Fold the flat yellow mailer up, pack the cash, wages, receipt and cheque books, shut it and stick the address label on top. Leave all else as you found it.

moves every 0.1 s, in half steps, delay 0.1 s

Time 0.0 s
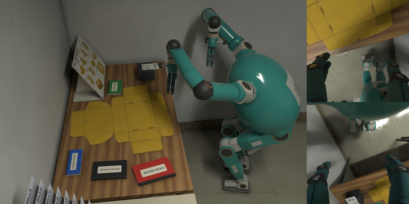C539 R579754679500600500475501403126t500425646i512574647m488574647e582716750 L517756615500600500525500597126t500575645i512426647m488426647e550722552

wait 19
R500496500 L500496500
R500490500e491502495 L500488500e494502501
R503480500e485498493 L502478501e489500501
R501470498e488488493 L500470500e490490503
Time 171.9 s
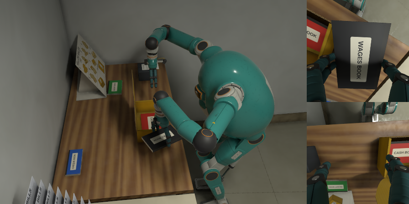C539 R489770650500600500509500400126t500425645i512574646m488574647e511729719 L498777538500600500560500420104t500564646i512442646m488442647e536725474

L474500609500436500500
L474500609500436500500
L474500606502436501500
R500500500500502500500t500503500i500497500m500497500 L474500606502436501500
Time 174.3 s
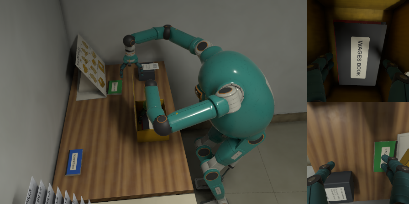C539 R450779678501600500400501496112t500435646i512564647m488564647e511731720 L486796588500600500600500508119t500569645i512433646m488433647e502741516

R401508550 L502410491500506500500e496446495
R413510544 L506410479498516499500
R432504533 L510430457498532499500
R453504522 L516464437500550500500
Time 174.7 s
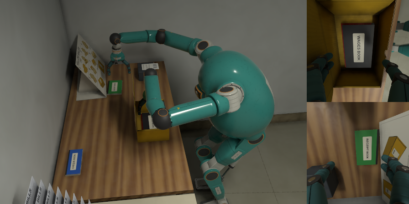C539 R432781688501600500400501496112t500435646i512564647m488564647e502732710 L487778584500600500600500496118t500568645i512433646m488433647e503730512

R474502511 L518482423500560500500
L520486422498562499500
L518488423498560499500
L518490423498560499500
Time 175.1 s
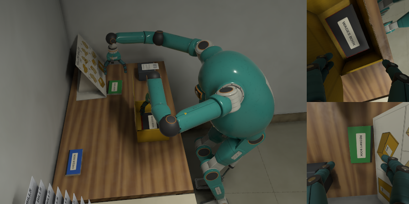C539 R429781690500600500400500495112t500435646i512564647m488564647e500732707 L491775569499600500590501457118t500568645i512433646m488433646e509729500

L518488423498562499500
L518488423500562497500
L518488423500560497500
L518488423498560499500
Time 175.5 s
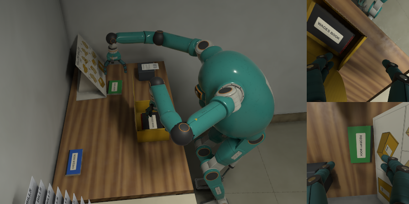C539 R429781690500600500400500495112t500435646i512564647m488564647e500732707 L495772552500600501562501422118t500568645i512433646m488433646e521727486

L518488423500562500500e573478445
L517490425500560500500e574474453
L516492439498550499500
L511492456498536499500
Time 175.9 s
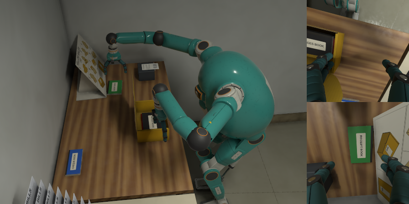C539 R429781690500600500400500495112t500435646i512564647m488564647e500733707 L499769536499600501522501403118t500568645i512433646m488433647e536723474

L505498476498520499500
L500498493500508500500
hold
L500500500
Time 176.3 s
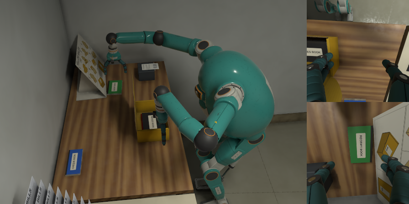C539 R429781690500600500400500495112t500435646i512564647m488564647e500732707 L501769531500600500509500400118t500568645i512433646m488433646e542721471

hold
hold
R500498500
hold
R500498500
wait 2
R498518506t500501500i500499500m500499500
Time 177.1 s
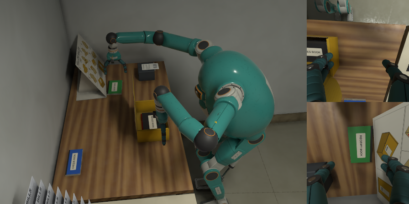C539 R429781690500600500400500495112t500435646i512564647m488564647e500732707 L501769531500600500509500400118t500568645i512433646m488433647e542721471

R493540512
R490570520
R487588523
R491588518
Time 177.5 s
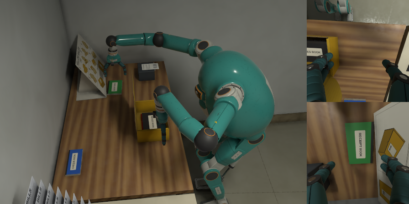C539 R427789692500600500400500495110t500436646i512563647m488563647e500736707 L501769531500600500509500400118t500568645i512433646m488433646e542721471

R495572509
R499552504500502500500
R500534500
R500518500
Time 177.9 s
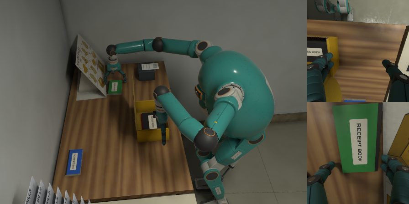C539 R426806695501600500400501496110t500436646i512562647m488563647e500744704 L501769531500600500509500400118t500568645i512433646m488433647e542721471

R500506500
hold
Rt500504500i500497500m500496500
Rt500511500i500489500m500488500
R499504502t500512500m500488500
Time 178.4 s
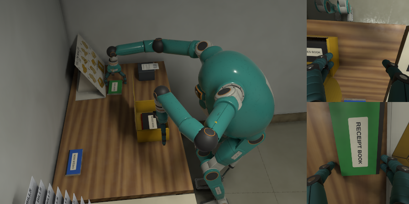C539 R426807695500600500400500496105t500438645i512560647m488560646e500744704 L501769531500600500509500400118t500568645i512433646m488433647e542721471

Rt500511500i500489500m500495500
R500504500i500495500m500494500
Rt500500501i500496500m500494500
Rt500515502i500484501m500483501
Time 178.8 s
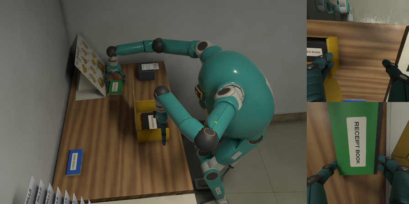C539 R426807695500600500400500496092t500444645i512554646m488553646e500744704 L501769531500600500509500400118t500568645i512433646m488433647e542721471

Rt500531499i500473499m500473499
Rt500537496i500471498m500471498
Rt500538495i500469496m500468496
R500506500i500470497m500469497
Rt500534496i500472497m500472497
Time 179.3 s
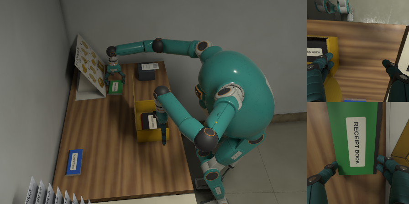C539 R426806695500600500400500496088t500445646i512551647m488551647e500744704 L501769531500600500509500400118t500568645i512433646m488433646e542721471

Rt500530497i500476498m500475498
R500506500t500525499i500480499m500479499
Rt500520500i500483500m500483500
R500506500t500517500i500487500m500486500
Rt500514500i500489500m500488500
Rt500513501i500490500m500489500
Rm500490500
R500502500t500513501i500491500
R500488500t500514501
R500468500t500516501i500490500m500490500
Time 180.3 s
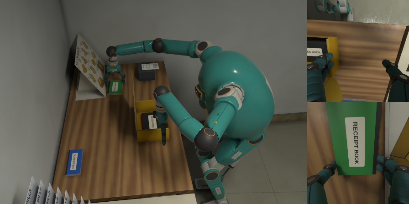C539 R425806695500600500400500496090t500443645i512550647m488550646e499744704 L501769531500600500509500400118t500568645i512433646m488433647e542721471

R500438500e501464508
R504414498
R513398493t500517500i500489500m500488500
R526394482
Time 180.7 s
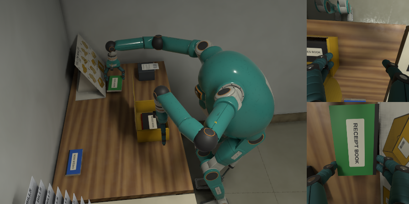C539 R426795695500600500400500496090t500443645i512550647m488550646e499738705 L501769531500600500509500400118t500568645i512433646m488433646e542721471

R555422464i500488500
R583458445
R599484437m500487500 L500500500
R604492434e545488547
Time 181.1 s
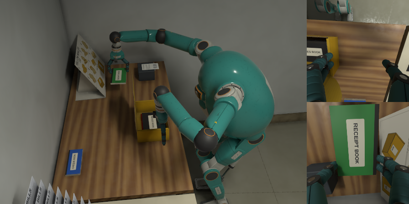C539 R439778685500600501400500496090t500444645i512551647m488550646e508731716 L501769531500600500509500400118t500568645i512433646m488433647e542721471

R606496430e541484539
R606498430
R606496430
R606500430
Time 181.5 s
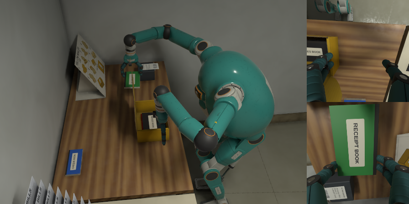C539 R462777671499600501400499496090t500444645i512551647m488550646e515728723 L500769531500600500509500400118t500568645i512433646m488433647e542721471

R601498424
R593498415
R573500402497498498500
R548500388 L500500500500498500500t500496500i500504500m500504500
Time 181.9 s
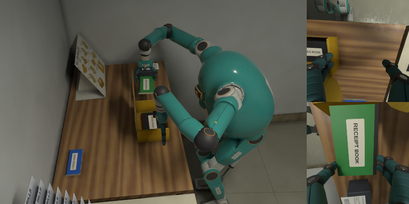C539 R483776654499600501400499496090t500444645i512551647m488550646e511730719 L501769531500600500509500400118t500568645i512433646m488433646e542721471

R524502377498498499500e417524404 L503502510500482500500t500495500i500506500m500505500
R506500374498496499500e422500392 L506506522500464500500t500495500m500505500
R497500372e431492386 L508508532500450500500t500497500i500505500m500505500
R495502375498498499500e443500383 L512506537500440500500t500498500i500505500m500505500
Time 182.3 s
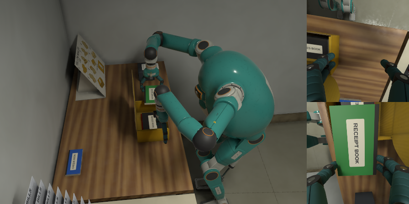C539 R488777631500600501400500494090t500444645i512551647m488550646e498732703 L501769534500600500523500403108t500564645i512438647m488438647e540722471

R496510381 L514506538500434500500t500498500
R496522394 L512508540502434501500t500497500
R500554432497498500500 L512508540500436503500t500497500
R499580472 L512508540500434500500t500496501i500505501m500505501
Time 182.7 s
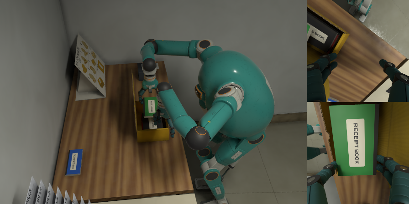C539 R486779605501600501400501493090t500444645i512551647m488550646e488734678 L504771542500600500564500423101t500561646i512443646m488442647e534723475

R500582497 L513508543500434500500t500499500i500501500m500501500
R499566502 L511506541500434500500t500496501i500504501m500504501
R500546500 L514506538500434500500t500500499i500498500m500498500
R500532500t500513501i500491500m500490500 L514508538502434501500
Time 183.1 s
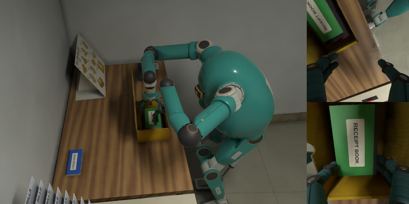C539 R486797601500600500400500492090t500444645i512551647m488550646e488745676 L506773552500600500595500469094t500557646i512446647m488445647e525725482

R499518502500500500500t500505500i500496500m500496500 L512508540502434501500
Rt500499500i500501500m500501500 L511508539502434501500t500501500e470496532
Rt500498500i500502500m500502500 L510508533500442500500
Rt500497500i500503500m500503500 L509504527500452500500
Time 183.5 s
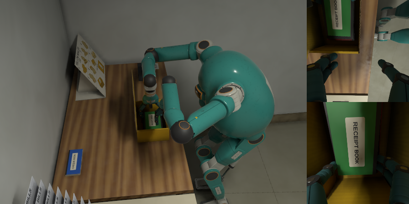C539 R486800601500600500400500492092t500442645i512551646m488551646e489746676 L509774560500600500599500512097t500558645i512444647m488443647e520725487

R500500500t500497500i500504500m500504500 L507502518500472500500
R500498500t500495500i500508500m500509500 L502502507500490500500
R500484500t500497500
R500464500t500499500m500505500
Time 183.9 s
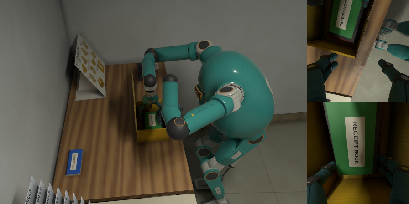C539 R486799602500600500400500492103t500437645i512557647m488557646e488745676 L510775564500600499594500534098t500558645i512443647m488443647e516725490

R502434501t500501500e494458498
R502412504500498500500e493444500
R501414521500480500500t500501500
R503432542500460500500 L500500500
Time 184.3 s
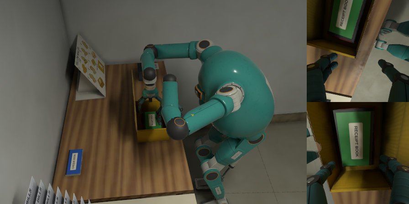C539 R486784602500600500401500490106t500438645i512560647m488560646e487736677 L510775563500600500594500534098t500558645i512443647m488443647e517725490

R504454561500446500500
R505476569502438501500
R504486574502434501500
R502488572501434498500
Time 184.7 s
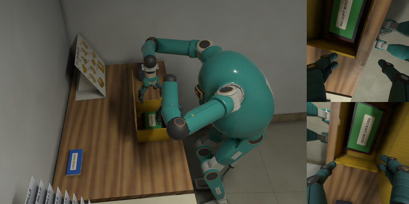C539 R487775616499600500413499450105t500438645i512560647m488560646e491732691 L510775564500600500594500534098t500558645i512443647m488443647e517725490

R504488574501434498500
R504488574502434501500
R504486574502434501500
R502486572500434500500
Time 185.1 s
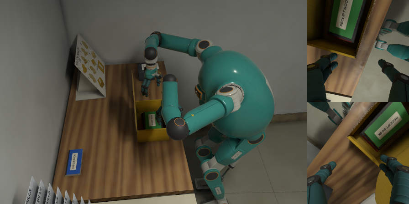C539 R488773632500600500448500415105t500438645i512560647m488560646e500730706 L510775564500600500594500534098t500558645i512443647m488443647e517725490

R505488572501434498500
R504488571502436501500
R502490560502444501500
R502492547502456501500e539478535
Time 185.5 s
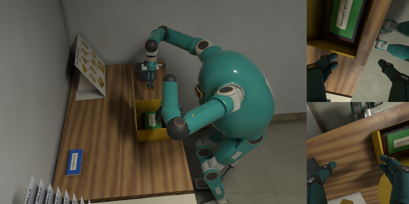C539 R489770647499600500493500400105t500438645i512560647m488560646e510727718 L510775564500600500594500534098t500558645i512443647m488443647e517725490

R502494527501476498500e523484520
R501498508501492498500
hold
hold
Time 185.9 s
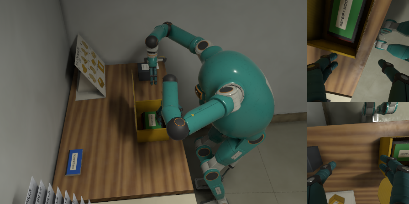C539 R490769652500600500509500400105t500438645i512560647m488560646e513725721 L510775564500600500594500534098t500558645i512443647m488443647e517725490

L497500485
L491500465
L485502438
L477502415
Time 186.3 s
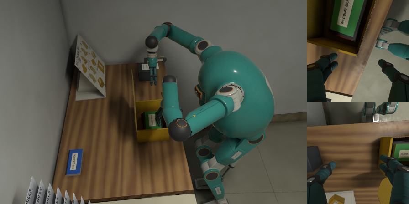C539 R489769652500600500509500400105t500438645i512560647m488560646e513725721 L509775558500600500594500534098t500558645i512443647m488443647e523724484

L474502396
L472500388
L472500385501498498500
L469502386501496498500
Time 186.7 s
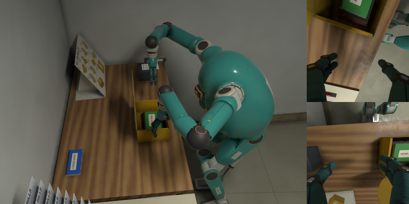C539 R489769652500600500509500400105t500438645i512560647m488560646e513725721 L503775535500600500594500534098t500558645i512443647m488443647e544720470

L466504386500492500500
L465502388499488502500
L462502388499480502500
L461502390500474500500
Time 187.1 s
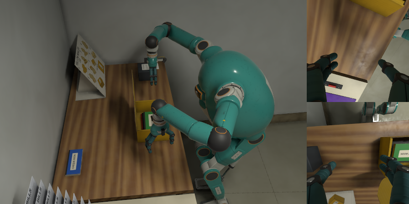C539 R489769652500600500509500400105t500438645i512560647m488560646e513725721 L496776510500600500591500541098t500558645i512443647m488443647e557716466

L460502388500470500500
L458504390500466500500
L461504397497466500500e493498502
L465502408497470500500e488500503
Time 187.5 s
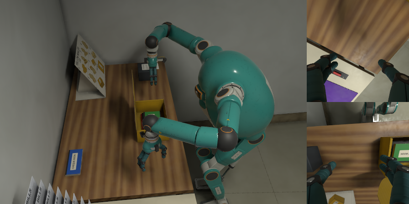C539 R489769652500600500509500400105t500438645i512560647m488560646e513725721 L489776488500600501581499559098t500558645i512443647m488443647e559716465

L472500431499478502500e489506501
L483502457499486502500
L490502480
L496500495
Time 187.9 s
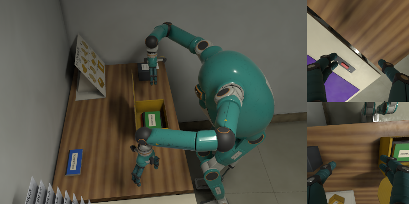C539 R489769652500600500509500400105t500438645i512560647m488560646e513725721 L483777473500600501570499572098t500558645i512443647m488443647e557716466

hold
L502498501500500500500
hold
L500500500 B500502494
B499504483
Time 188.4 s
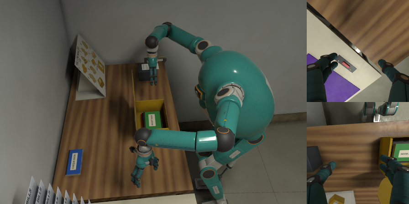C539 R490769652500600500509500400105t500438645i512560647m488560646e514725721 L483777472500600501569500572098t500558645i512443647m488443647e556717466

B499507470
B500511458
B500514448
R498500499 B499516439
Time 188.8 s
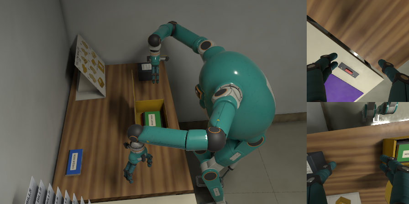C539 R496769659500600500498500400105t500438645i512560647m488560646e529725725 L470776480500600501576500565098t500558645i512443647m488443647e541717467

B499517432
B500519427
B500520424
B500520423
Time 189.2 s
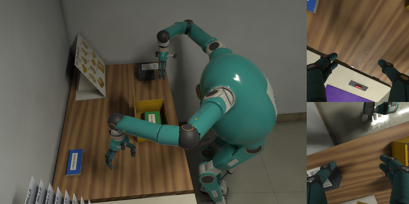C539 R510769670500600500478500403105t500438645i512560647m488560646e558725729 L448776501500600501588500547098t500558645i512443647m488443647e513717474

B500519425
B499518427
B499517433
B500516440
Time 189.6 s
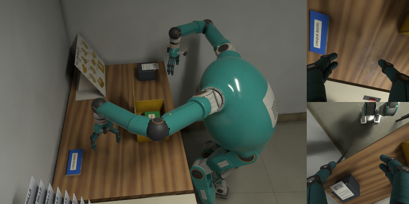C539 R527769679500600500456500410105t500438645i512560647m488560646e586725725 L429777528500600501596500526098t500558645i512443647m488443647e487717486

B500514448
B499511458
B499507470
B500504482
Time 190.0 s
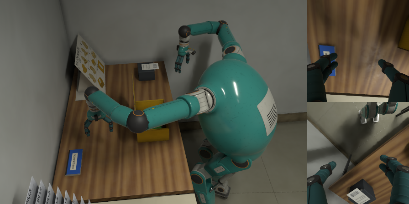C539 R539769682500600500444500417105t500438645i512560647m488560646e603725720 L420777547500600501599500512098t500558645i512443647m488443647e473717496

hold
hold
hold
hold
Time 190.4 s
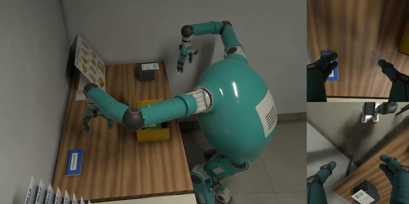C539 R541769683500600500442500419105t500438645i512560647m488560646e604725720 L419777550500600501599500510098t500558645i512443647m488443647e472717497

hold
hold
L489502489
L474504475
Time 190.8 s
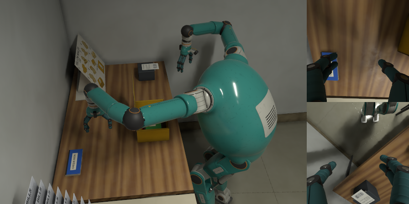C539 R541769683500600500442500419105t500438645i512560647m488560646e604725720 L418777549500600501599500510098t500558645i512443647m488443647e472717497

L454508457
L437510441
L424512429
L417514421
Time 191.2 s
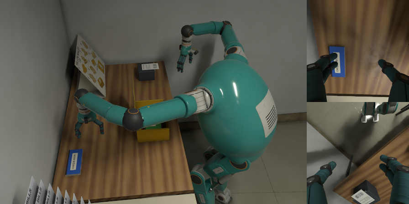C539 R541769683500600500442500419105t500438645i512560647m488560646e604725720 L408778539500600501599499510098t500558645i512443647m488443647e471718498

L420512423
L428510432
L447508451
L463506469
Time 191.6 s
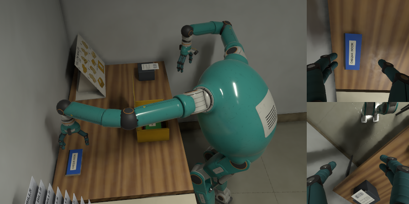C539 R541769683500600500442500419105t500438645i512560647m488560646e604725720 L392781523501600501599499510098t500558645i512443647m488443647e466724506

L481502485
hold
hold
hold
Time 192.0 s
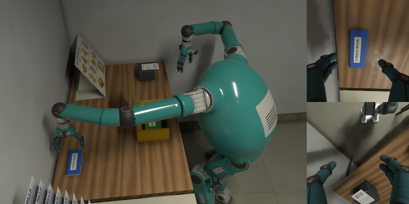C539 R541769683500600500442500419105t500438645i512560647m488560646e604725720 L389781520500600500599500510098t500558645i512443647m488443647e463726512

L498518499i500499500
L500540497
L498568496
L498586496499502502500
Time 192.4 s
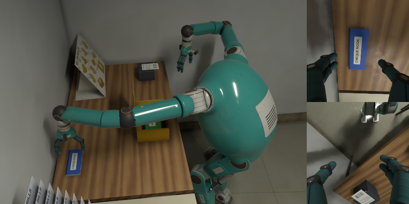C539 R541769683500600500442500419105t500438645i512560647m488560646e604725720 L389790520500600500599500510098t500558645i512443647m488443647e463730512

L497586498e495532509
L498570499500500500500
L500550500
L501532498
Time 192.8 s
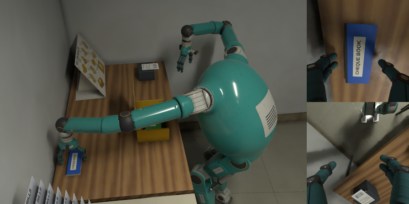C539 R541769683500600500442500419105t500438645i512560647m488560646e604725720 L389805519500600499600500510098t500558645i512443647m488443647e462736514

L498514499
L500510500
L500510500t500491500i500507500m500507500
Lt500488500i500511500m500511500
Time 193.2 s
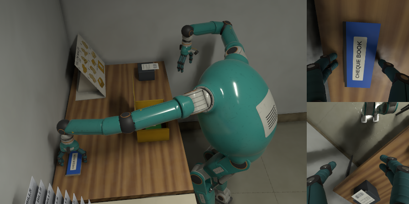C539 R542769683500600500442500419105t500438645i512560647m488560646e604725720 L388806519498600500600502510096t500557645i512444647m488444647e462737514

Lt500488500i500511500m500511500
Lt500491500i500512500m500512500
Lt500493500i500512500m500512500
Lt500494500m500506500
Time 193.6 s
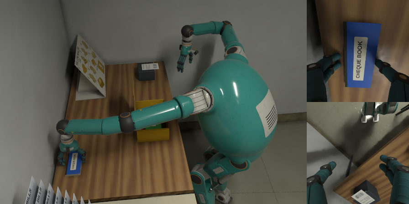C539 R542769683500600500442500419105t500438645i512560647m488560646e604725720 L388806519499600500600502510077t500548645i512454646m488454646e462737514

Lt500507500i500505500m500505500
Li500505500m500505500
hold
Lt500484500i500510500m500510500
